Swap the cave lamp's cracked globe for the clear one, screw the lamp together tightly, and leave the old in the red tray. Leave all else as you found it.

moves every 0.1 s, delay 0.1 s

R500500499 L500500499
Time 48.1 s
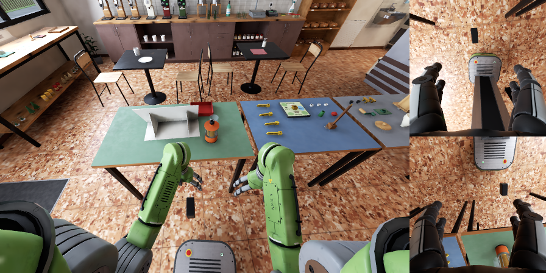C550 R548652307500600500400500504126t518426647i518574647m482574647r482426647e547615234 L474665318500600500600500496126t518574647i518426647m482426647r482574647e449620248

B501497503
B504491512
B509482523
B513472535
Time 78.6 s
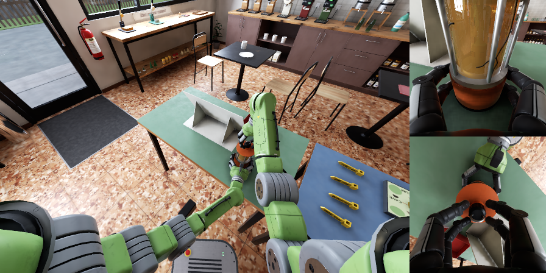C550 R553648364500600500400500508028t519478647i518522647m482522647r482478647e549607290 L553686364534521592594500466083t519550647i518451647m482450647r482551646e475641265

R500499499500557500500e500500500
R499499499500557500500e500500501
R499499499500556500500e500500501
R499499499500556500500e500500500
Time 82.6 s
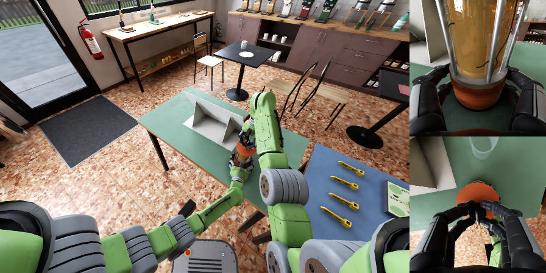C550 R553647364500600500585500447007t519490645i518513646m482511645r482487646e549597288 L553685364534521592594500466083t519550647i518451647m482450647r482551646e475641265

R499499499500442500500t499503498i500490496m500494497r500510496e500499501
R499499499500442500500t499502499i500491497m500495498r500509497
R499499499500454500500e500500501
R499499499500478500500t500504499i500488495m500492497r500512495 Le501498501
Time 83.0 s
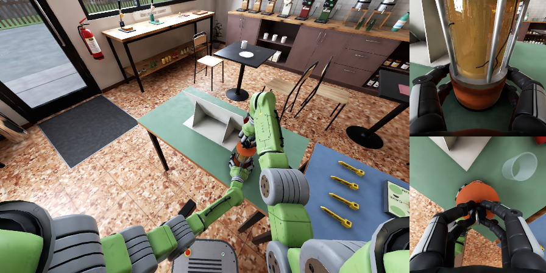C550 R553647364500600500597500525008t519489645i518513646m482512645r482487646e549596288 L553685364534521592594500466083t519550647i518451647m482450647r482551646e474641265

Rr500513495
Rt500505498
Rt499504499i500489496r500511496
R499499499500501500500t500502499i500494498m500496499r500506498
R499499499500503500500t500499500i500499500m500499500r500499500
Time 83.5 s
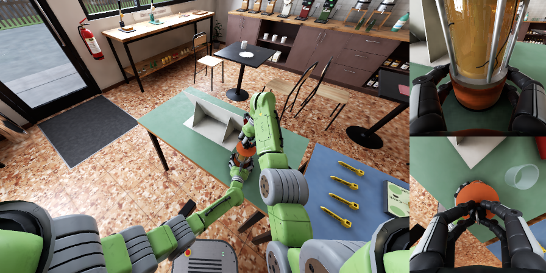C550 R553648364500600500596500529007t519490645i518513646m482511645r482487646e549597288 L553686364534521592594500466083t519550647i518451647m482450647r482551646e475641265

R499499499500508500500i500501500m500501500
R499500499500516500500t500498500i500502500m500502500r500498500
R499500499501529500500t500498500i500502500m500502500r500498500
R499500498501545500500t500497500i500503500m500502500r500497500
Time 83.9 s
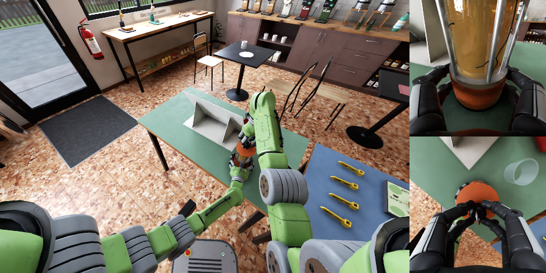C550 R553648364500600500599500511011t519487645i518515646m482514646r482485646e549599288 L553686364534521592594500466083t519550647i518451647m482450647r482551646e475641265

R499499498500554500500t500493500i500506500m500507500r500494500
R499499499500556500500t500492501i500506500m500508500
R499499500500557500500t499493501i500506500
R500500499500557500500t500497501i500503500m500503500
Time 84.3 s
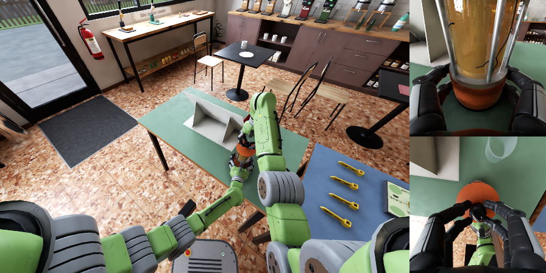C550 R553648364500600500583500444022t519481646i518519646m482519646r482480646e549602289 L553686364534521592594500466083t519550647i518451647m482450647r482551646e475641265

R500499499500557500500r500499500
R499499499500557500500
R499499499500557500500e500504503
R499500499500557500500e500500502
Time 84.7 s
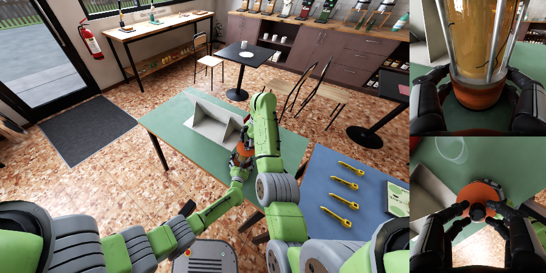C550 R553648364500600501501501400028t519478646i518522646m482523646r482478646e549607290 L553686364534521592594500466083t519550647i518451647m482450647r482551646e475641265

R499499499500556500500e500499502
R499499499500557500500e500500502
R499499499500557500500e500499502
R499500499500557500500e500499502
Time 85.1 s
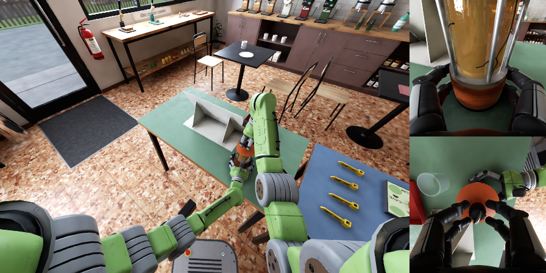C550 R553648364500600500424500435028t519478646i518522646m482523646r482478646e549607290 L553686364534521592594500466083t519550647i518451647m482450647r482551646e475641265

R499499499500557500500e500499502
R499499499500557500500e500500502
R500499499500557500500e500500502
R500500499500557500500e500500501
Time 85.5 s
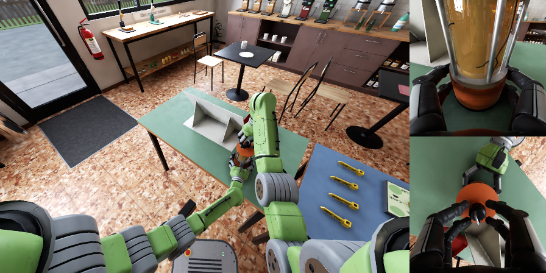C550 R553648364500600500400500504028t519478646i518522646m482523646r482478646e549607290 L553686364534521592594500466083t519550647i518451647m482450647r482551646e475641265

R499499499500557500500e500499501
R499499499500556500500e500500501
R499499499500557500500e500500501
R499499499501557500500e500500501
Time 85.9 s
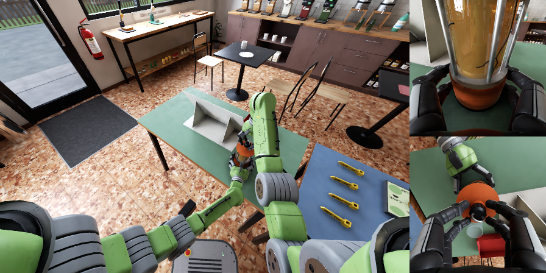C550 R553648364500600500447500585028t519478646i518522646m482523646r482478646e549607290 L553686364534521592594500466083t519550647i518451647m482450647r482551646e475641265

R499499500501544500500
R499500499500521500500
hold
hold
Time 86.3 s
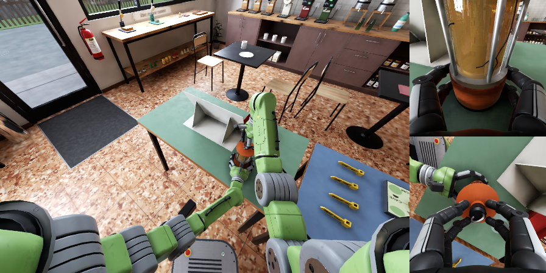C550 R553648364500600500495500600028t519478646i518522646m482523646r482478646e549608290 L553686364534521592594500466083t519550647i518451647m482450647r482551646e475641265

hold
Rt500505500i500496500m500496500r500504500
Rm500491500
Ri500496500r500504500
Rt500505500i500495500m500496500r500504500
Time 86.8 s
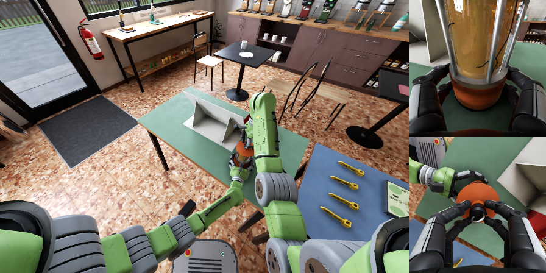C550 R553648364500600500495500600020t519483646i518519646m482516646r482482646e549608290 L553686364534521592594500466083t519550647i518451647m482450647r482551646e475641265

Rm500497500r500504500 Lt499478498i501540493m501540494r501458494
Rt499500500i500499500m500500501r500501500 Li501540493m501540494r501458494
Rt500505498i500492497m500490497r500509497 Li501540493m501540494r501458494
Rt500511495i500484493m500482493r500516493 Li501540493m501541493r501458494
R499499499500488500500t500515494i500479491m500478490r500521491
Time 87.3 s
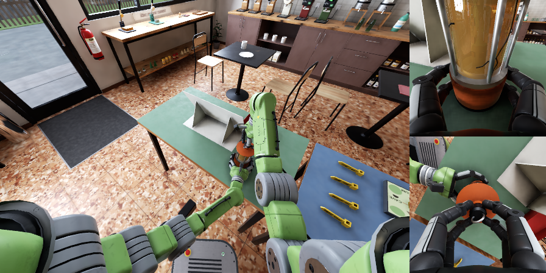C550 R553648364500600500495500600014t518485646i518515646m482514647r482485646e549608290 L553686364534521592594500466083t518551647i518451647m482450647r482551647e475641265

R499498499500465500500t500509496i500485493m500483492r500515493
R499498499500449500500t499505498i500491496m500489495r500510496
R499498499500444500500t499504498i500492497m500490496r500509497
R499498499500445500500
